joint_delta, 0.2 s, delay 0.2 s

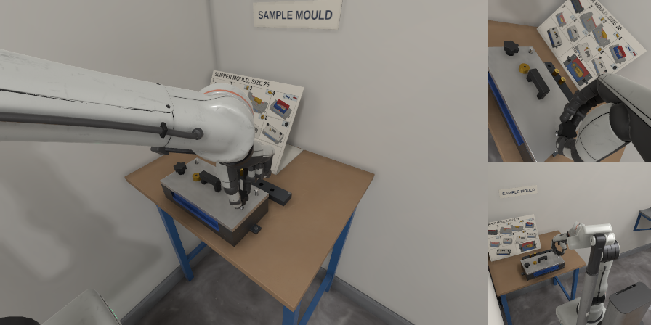R joints 13 -10 125 24 49 -78, 520 -1 126, -1 0 -100, 88 48 -1, 27, tips 22 42 176, 34 89 178, 9 92 178, -14 60 80, -31 59 72. Torso joints 386. Base. Camera 226 -292 525, 60 54 -59, 64 -77 -6

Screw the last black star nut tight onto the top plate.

R505503503516501485485t500508498i499497499m500496498r500500500l501500500 B500500500
